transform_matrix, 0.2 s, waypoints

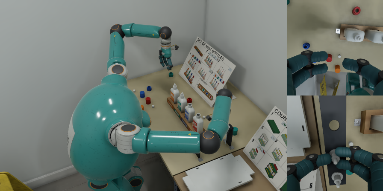R 535 -85 925, 0 4 -100, -21 98 4, 5, tips 0 -14 130, 12 8 131, -12 8 131. L 370 391 1032, 0 0 -100, 23 -97 0, 23, tips 0 21 130, 12 -19 130, -12 -19 130. Base. Camera 52 -1117 2078, 8 77 -63, 98 -17 -8
right matrix: -0.978 -0.209 0.001 0.535 -0.209 0.977 0.039 -0.085 -0.009 0.038 -0.999 0.925; gripper: 0.005; thumb: 0.000 -0.014 0.130; index: 0.012 0.008 0.131; middle: -0.012 0.008 0.131
left matrix: 0.973 0.232 0.000 0.370 0.232 -0.973 0.003 0.391 0.001 -0.003 -1.000 1.032; gripper: 0.023; thumb: 0.000 0.021 0.130; index: 0.012 -0.019 0.130; middle: -0.012 -0.019 0.130
base: 0.000 0.000 0.000

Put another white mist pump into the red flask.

right matrix: -0.978 -0.209 0.001 0.535 -0.209 0.977 0.038 -0.085 -0.009 0.037 -0.999 0.925; gripper: 0.000; thumb: 0.000 -0.013 0.128; index: 0.012 0.007 0.130; middle: -0.012 0.007 0.130
left thumb: 0.000 0.020 0.130; index: 0.012 -0.020 0.130
